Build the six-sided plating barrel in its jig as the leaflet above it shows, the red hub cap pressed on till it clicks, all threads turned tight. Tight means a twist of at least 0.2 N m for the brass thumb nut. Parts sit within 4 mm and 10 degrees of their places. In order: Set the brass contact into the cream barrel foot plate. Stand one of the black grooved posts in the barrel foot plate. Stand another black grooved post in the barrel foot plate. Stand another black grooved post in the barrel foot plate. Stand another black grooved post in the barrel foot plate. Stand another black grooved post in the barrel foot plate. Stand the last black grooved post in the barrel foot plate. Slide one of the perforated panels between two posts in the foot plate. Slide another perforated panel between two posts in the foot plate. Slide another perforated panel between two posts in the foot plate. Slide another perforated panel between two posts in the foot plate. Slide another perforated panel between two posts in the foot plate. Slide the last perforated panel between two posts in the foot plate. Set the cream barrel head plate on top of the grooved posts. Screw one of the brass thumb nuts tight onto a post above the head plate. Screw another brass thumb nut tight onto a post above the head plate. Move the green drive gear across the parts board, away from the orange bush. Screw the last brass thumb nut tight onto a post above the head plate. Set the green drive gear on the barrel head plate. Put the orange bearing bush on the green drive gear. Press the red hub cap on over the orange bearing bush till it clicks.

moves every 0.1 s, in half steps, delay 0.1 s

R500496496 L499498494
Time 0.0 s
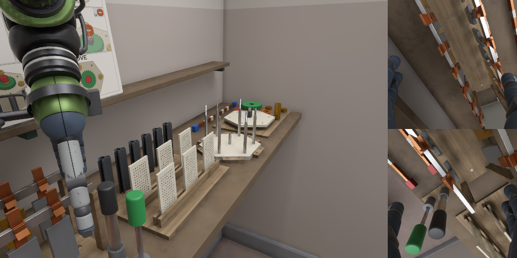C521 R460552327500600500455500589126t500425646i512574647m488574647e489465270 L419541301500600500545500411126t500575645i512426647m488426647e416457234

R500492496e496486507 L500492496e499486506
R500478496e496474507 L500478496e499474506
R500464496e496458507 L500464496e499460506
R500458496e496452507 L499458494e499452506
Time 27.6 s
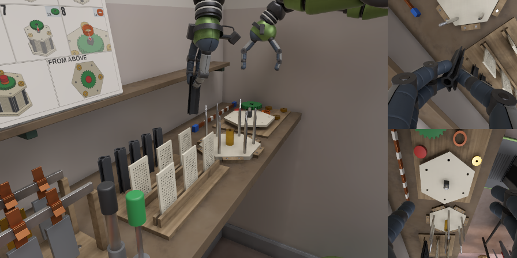C521 R560537493493598480594500466099t500441645i512558647m488557646e650486448 L504533417481595526512528405003t500511646i512491647m488491647e578484365

L609470537488622493500
L607472536495622497500
L603478536498624499500
L598486532501624498500
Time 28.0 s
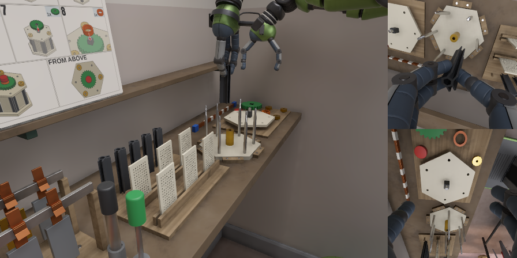C521 R559538493493598480594500466099t500441645i512558647m488557646e650486448 L525527425507597522439522424003t500511646i512491647m488491647e587486360

L587502531501624498500
L573518527501618498500
L549534516502592501500
L528542508502562501500
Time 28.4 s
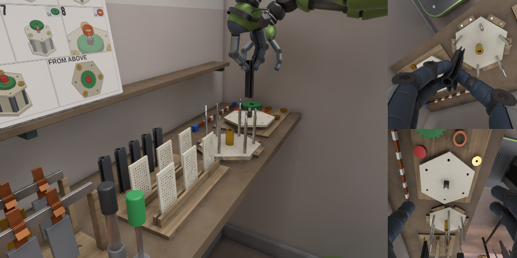C521 R560537493493598480594500466099t500441645i512558647m488557646e650486448 L540528431521597512404522484003t500511646i512491647m488491647e591486355

L512534500
L506518499501512498500i500508496m500508496
L501504498
hold
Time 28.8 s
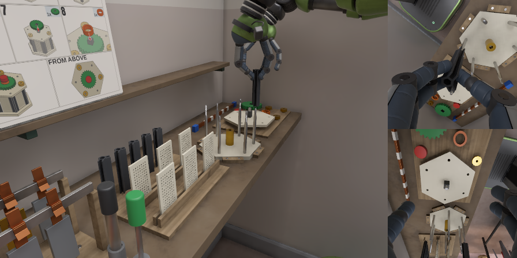C521 R559537493493598480594500466099t500441645i512558647m488557646e650486448 L542533431523597508403522504003t500511646i512491647m488491647e592486353

hold
L501500498499500506500
L504502498498500511500
L504504498
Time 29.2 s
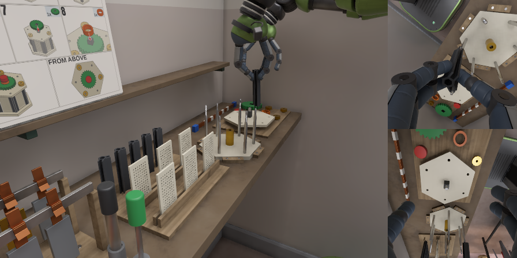C521 R559537493493598480594500466099t500441645i512558647m488557646e650486448 L542533431522597508402522504003t500511646i512492646m488491646e592486353

L504504498
L501506498
L501508498
L501510498
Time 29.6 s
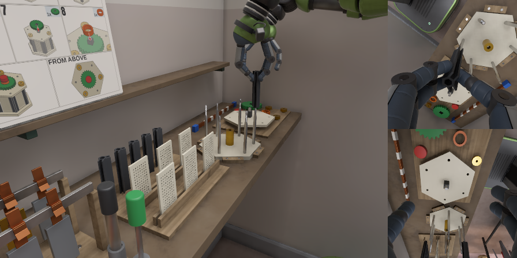C521 R560537493493598480594500466099t500441645i512558647m488557646e650486448 L542534431518598507402518504003t500511646i512492646m488491646e593486352

L501510498
hold
hold
hold
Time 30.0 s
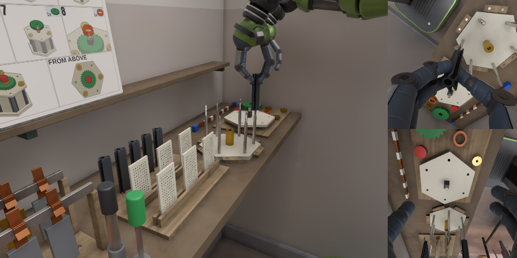C521 R559537493493598480594500466099t500441645i512558647m488557646e650486448 L542536431518598507402518504003t500511646i512491646m488491646e593486352

L503530499501500503500
L503562499500500504500
L503588499
L501594498
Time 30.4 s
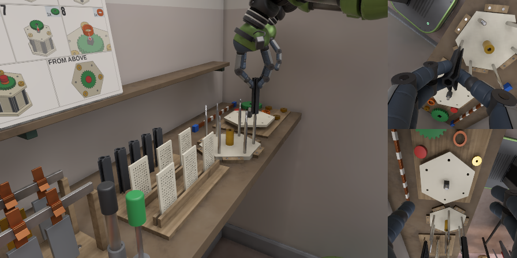C521 R560537493493598480594500466099t500441645i512558647m488557646e650486448 L542541431517598507402517504003t500511646i512491646m488491646e593486352

L501596498
L502590497
L501566498
L501538498
